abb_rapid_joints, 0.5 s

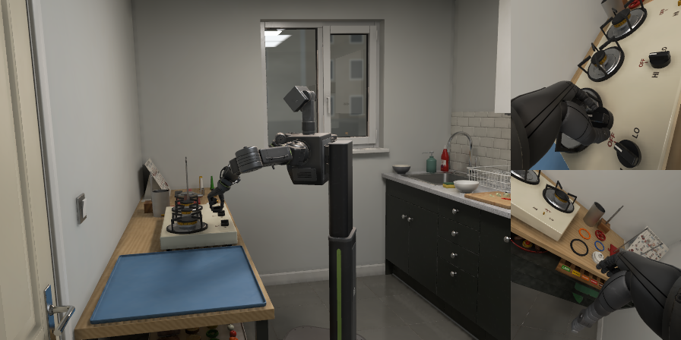R joints 94 99 -89 121 87 -59 9, 423 -397 257, -1 0 -100, 97 25 -1, 81, tips 13 -11 103, 18 89 104, 3 90 105, -10 91 102, -23 86 87. L joints 103 76 -123 133 43 -56 71, 440 266 151, -1 0 -100, -100 4 1, 20, tips 13 -17 104, 12 -61 105, 6 -38 53, -9 -35 47, -18 -35 43. Torso joints 829. Base. Camera -457 2084 609, 35 -93 -14, -94 -35 -3
T_ROB_R: MoveAbsJ [94.4,98.7,-88.8,121.1,86.9,-58.9,9.2], vmax, fine, tool0;
T_ROB_R: g_MoveTo 80.6;
T_ROB_R: Set_thumb [12.9,-11.0,103.1];
T_ROB_R: Set_index [17.6,89.2,103.8];
T_ROB_R: Set_middle [3.3,90.3,104.7];
T_ROB_R: Set_ring [-10.1,90.6,102.0];
T_ROB_R: Set_little [-23.2,86.4,86.5];
T_ROB_L: MoveAbsJ [103.5,75.8,-122.5,132.6,43.1,-56.3,71.0], vmax, fine, tool0;
T_ROB_L: g_MoveTo 20.1;
T_ROB_L: Set_thumb [12.5,-16.8,104.5];
T_ROB_L: Set_index [12.4,-61.0,105.2];
T_ROB_L: Set_middle [5.5,-37.9,53.0];
T_ROB_L: Set_ring [-8.5,-35.4,47.3];
T_ROB_L: Set_little [-18.3,-35.1,42.6];
Set_torso [828.6];
Set_base [0.0,0.0,0.0];

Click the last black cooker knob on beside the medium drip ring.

T_ROB_R: MoveAbsJ [94.4,98.8,-88.8,121.2,87.0,-58.9,9.1], vmax, fine, tool0;
T_ROB_R: Set_ring [-10.0,90.6,102.0];
T_ROB_R: Set_little [-23.8,88.8,84.9];
T_ROB_L: MoveAbsJ [99.3,46.5,-116.9,120.2,46.1,-56.8,81.1], vmax, fine, tool0;
T_ROB_L: g_MoveTo 4.9;
T_ROB_L: Set_thumb [13.7,-31.3,101.6];
T_ROB_L: Set_index [14.8,-47.1,102.3];
T_ROB_L: Set_middle [5.5,-38.0,52.9];
T_ROB_L: Set_ring [-8.8,-34.8,48.1];
T_ROB_L: Set_little [-18.0,-35.1,42.4];
Set_base [0.0,0.1,0.0];
